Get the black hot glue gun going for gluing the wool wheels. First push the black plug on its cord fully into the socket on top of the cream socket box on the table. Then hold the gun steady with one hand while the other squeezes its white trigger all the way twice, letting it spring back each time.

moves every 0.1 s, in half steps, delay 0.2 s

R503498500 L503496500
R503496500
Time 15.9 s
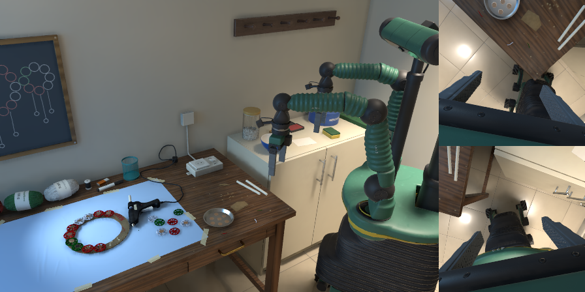C527 R620675649500600500545500589110e697614636 L560683568500600500545500589110e637617553

R503490500e498494501 L503492500e498494501
R502484499e500486500 L503484500e498486501
R502478499e500478500 L503476500e500478500
R503472500e500472500 L502470499e500472500
R503464500e500466500 L502464499e500466500
R503458500e500460500 L503458500e498460501
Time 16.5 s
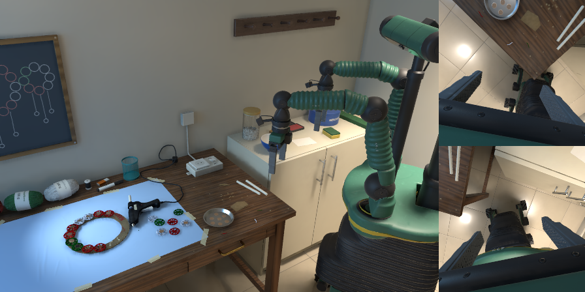C527 R620672649500600500545500589110e697612636 L560681569500600500545500589110e637614553

R503452500e498458501 L503452500e500458500
R503448500e498458501 L503446500e499458498
R503444500e497458500 L502444499e497458500
R503448500e497458500 L503448500e498458501
R502454499e498458501 L503454500e498458501
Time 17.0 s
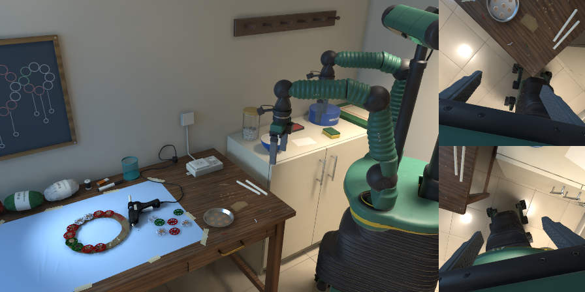C527 R620661649500600500545500589110e697601636 L560670568500600500545500589110e637604553

R502458499e498458501 L503456500e498458501
R503458500e500458500 L503456500e498458501
R503456500e500458500 L503456500e500458500
R503456500e500458500 L503456500e500458500
R503456500e498458501 L502454499e498458501
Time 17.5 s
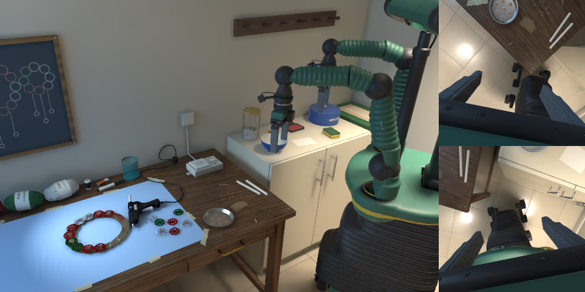C527 R620649649500600500545500589110e697590636 L560658569500600500545500589110e637593553

R503458500e500458500 L503456500e498458501
R503454500e500458500 L503454500e499458498
R503454500e500458500 L503456500e499458498
R503456500e498458501 L502456499e498458501
R503454500e498458501 L503454500e498458501
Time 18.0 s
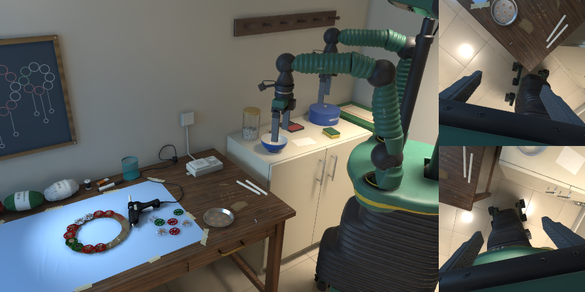C527 R620638649500600500545500589110e697579636 L560646569500600500545500589110e637581553

R503454500e498458501 L503454500e500458500
R503456500e500458500 L503456500e500458500
R502458499e500458500 L503456500e498458501
R502458499e500458500 L503456500e498458501
R503454500e500458500 L503452500e500458500
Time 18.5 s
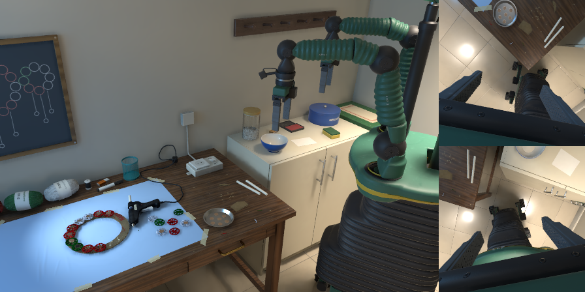C527 R620627649500600500545500589110e697568636 L560635568500600500545500589110e637570553

R503454500e500458500 L503454500e500458500
R504456499e500458500 L503456500e500458500
R504458499e500458500 L503458500e500458500
R503454500e498458501 L502454499e500458500
R503454500e498458501 L503454500e500458500
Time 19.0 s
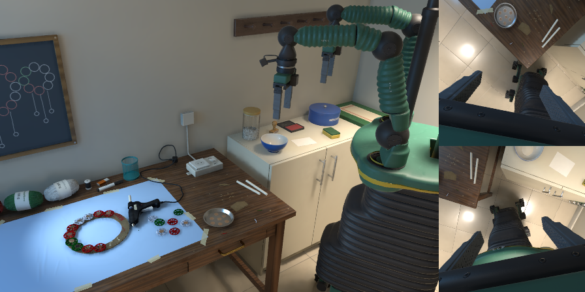C527 R620616649500600500545500589110e697557636 L560624569500600500545500589110e637559553

R503454500e498458501 L503454500e500458500
R503458500e500458500 L504456499e500458500
R503456500e499458498 L504456499e500458500
R503456500e499458498 L503454500e498458501
R503456500e498458501 L503454500e498458501
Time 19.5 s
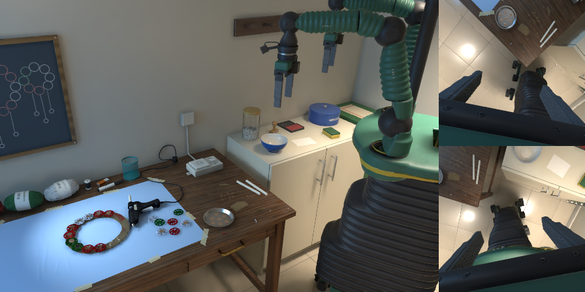C527 R620605649500600500545500589110e697545636 L560613568500600500545500589110e637548553

R503456500e498458501 L503456500e498458501
R503456500e500458500 L503456500e499458498
R504454499e500458500 L503454500e499458498
R504456499e500458500 L503454500e498458501
R503456500e498458501 L503456500e498458501
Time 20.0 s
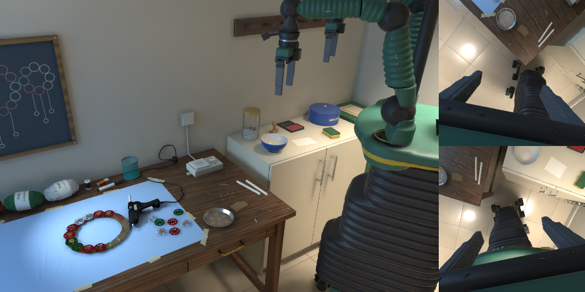C527 R620594649500600500545500589110e697534636 L560602569500600500545500589110e637537553

R503456500e498458501 L503456500e498458501
R503454500e498458501 L503454500e500458500
R503456500e500458500 L503456500e500458500
R503462500e500458500 L504462499e500458500
R504470499e500460500 L504468499e500460500
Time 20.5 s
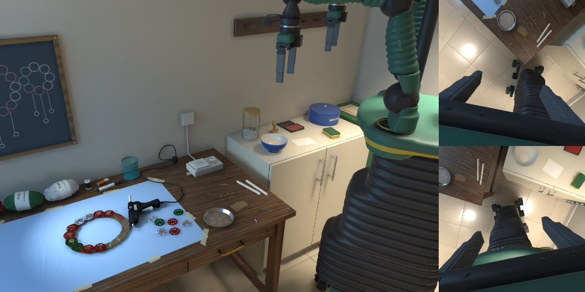C527 R620582649500600500545500589110e697523636 L560591569500600500545500589110e637525553

R504476499e500470500 L503474500e500470500
R503482500e500484500 L503482500e498484501
Re498494501 Le498494501
R503494500 L503494500
hold
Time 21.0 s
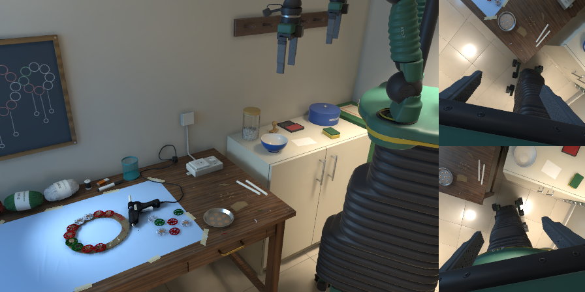C527 R620576649500600500545500589110e697514636 L560584568500600500545500589110e637517553

hold
hold
R503500500 L504500499
R503508500e499510498 L504506499e500510500
R503516500e500520500 L503514500e500520500
R504520499e500528500 L503520500e498528501
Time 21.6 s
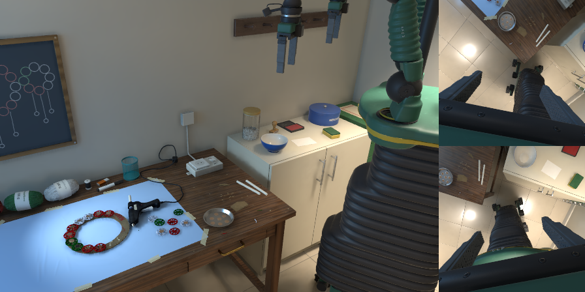C527 R620575649500600500545500589110e697514636 L560584568500600500545500589110e637516553

R503526500e498532501 L503526500e498532501
R503534500e498538501 L503532500e497538500
R503540500e498542501 L503540500e499542498
R503546500e500544500 L503546500e500544500
R503552500e500544500 L503550500e500544500
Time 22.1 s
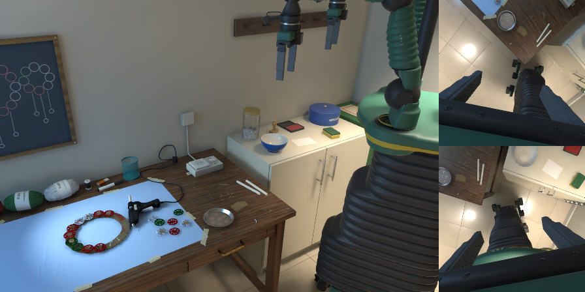C527 R620583649500600500545500589110e697521636 L560591569500600500545500589110e637524553

R504548499e500544500 L503548500e500544500
R504540499e500544500 L504540499e500544500
R504540499e500544500 L504540499e500544500
R503540500e500544500 L503540500e498544501
R503540500e498544501 L503540500e498544501
